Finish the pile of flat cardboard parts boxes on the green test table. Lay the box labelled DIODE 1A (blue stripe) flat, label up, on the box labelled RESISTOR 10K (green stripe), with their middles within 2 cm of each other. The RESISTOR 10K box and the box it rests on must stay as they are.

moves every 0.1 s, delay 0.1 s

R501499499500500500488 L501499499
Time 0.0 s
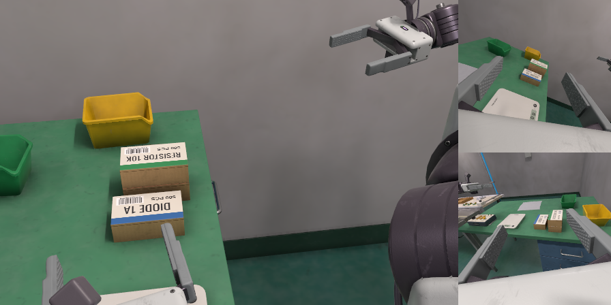C535 R555597470410508457456490589104e660607454 L469594342472507596595490528104e533621243

R494502496500501499500
R482506490501501497500
R468512482502503494500 L500500499
R458515476502504491500
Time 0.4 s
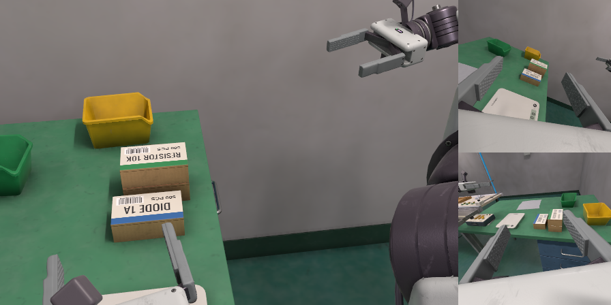C535 R550599468410510458457491590092e659608454 L469593342472508596595490528104e533621243

R453517473502505488500
R452518472503506486500
R451519472503507485500e467494526
R451519471503507484500e455495529
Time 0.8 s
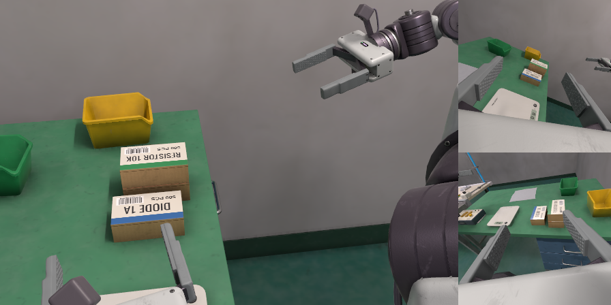C535 R532606458410526464462495592092e652609460 L469594342472508596595490528104e533621243

R452519472503508483500e442498530
R454521473504508482500e428500527
R454522473504508481500e416498524
R454520474504508481500e411486522
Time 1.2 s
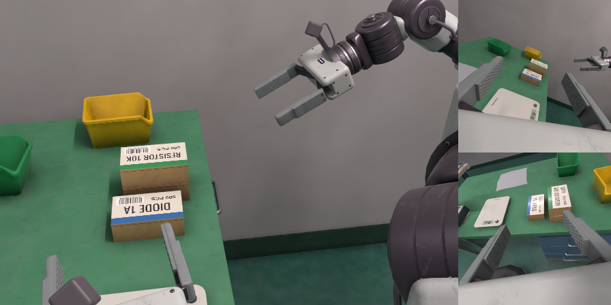C535 R513614448416547474470499595092e631608471 L469594342472508596595490529104e533621243

R455521475504508482500e412474518
R457524475504507482500e414468511
R458528475504507483500e419468503
R459531477504506485500e425469494
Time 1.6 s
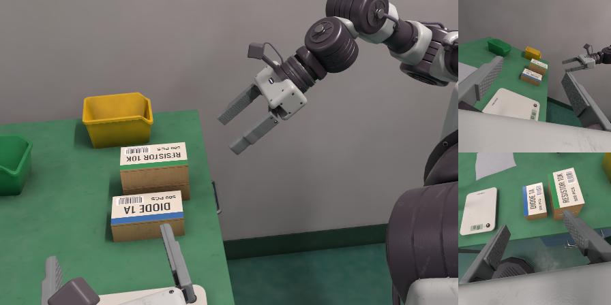C535 R495623439427567484480502598092e598601478 L469594341472508596595490529104e533621243

R463531481503505488500e441475491
R468529485502503492500e456481490
R475523490501502496500e472492491
R482518494e483501492
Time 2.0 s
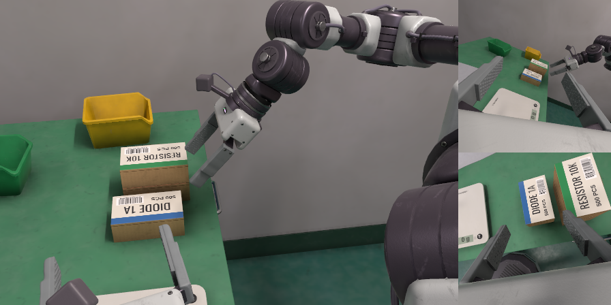C535 R479636431437577491486500599092e571591474 L469594341472508596595490529104e534621243

R489510497
R496505499
hold
hold
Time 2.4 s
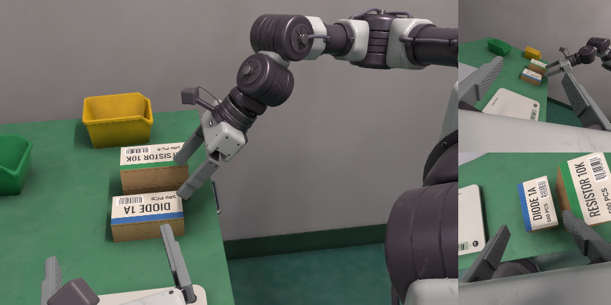C535 R476639431437577491486500599092e569592473 L469594341472508596595490528104e534621243

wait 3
R502499500
hold
hold
R502499500
hold
hold
R496506500
R490512500
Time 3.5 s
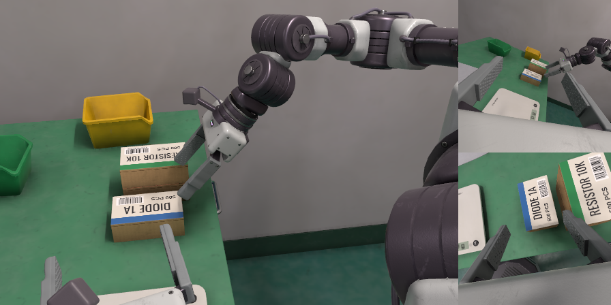C535 R477639431437577491486501599092e570592473 L469594341472507596595490528104e533621243

R485518499
R484519500
R484520499
R484520498
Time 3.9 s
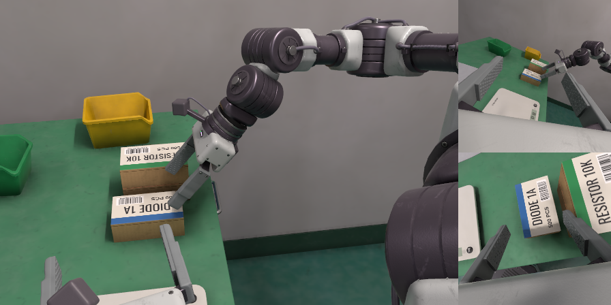C535 R471645431438578491486501599092e567596470 L469594341472508596595490528104e533621243

R484520498
R483520498
R483519498
R484518497
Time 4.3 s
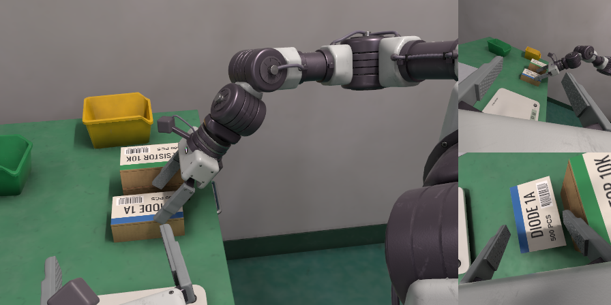C535 R464654430438578491486501599092e564600466 L469594341472508596595490528104e533621243

R487515498
R490513499500500501477
R494508500
R497504500
